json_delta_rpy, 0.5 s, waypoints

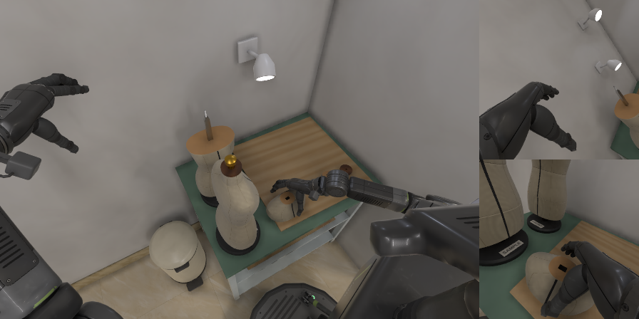R 372 -255 769, 8 42 -91, 100 -7 5, 96, tips 15 -19 119, 21 113 120, 4 113 121, -12 114 118, -28 110 98. L 643 144 1316, 33 -47 -82, -47 67 -57, 96, tips 15 12 123, 21 -106 124, 4 -106 125, -13 -107 122, -28 -104 102. Base. Camera 164 170 1640, 44 -41 -80, -72 -70 -3

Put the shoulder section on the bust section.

{"right": {"position": {"x": -0.2, "y": 0.1, "z": -15.6}, "rotation": {"roll": -0.1, "pitch": -0.1, "yaw": -0.1}, "thumb": {"thumb_x": 0.0, "thumb_y": 2.0, "thumb_z": 2.0}, "index": {"index_x": 0.0, "index_y": -2.0, "index_z": 2.0}, "middle": {"middle_x": 0.0, "middle_y": -3.0, "middle_z": 2.0}, "ring": {"ring_x": 0.0, "ring_y": -3.0, "ring_z": 2.0}, "little": {"little_x": 0.0, "little_y": -7.0, "little_z": 5.0}}, "left": {"position": {"x": -0.1, "y": 0.0, "z": 0.1}, "rotation": {"roll": -0.1, "pitch": 0.0, "yaw": 0.0}, "index": {"index_x": 0.0, "index_y": 0.1, "index_z": 0.0}, "middle": {"middle_x": 0.0, "middle_y": 0.1, "middle_z": 0.0}}, "base": {"forward": -0.1, "left": 0.0, "turn_left": 0.0}}
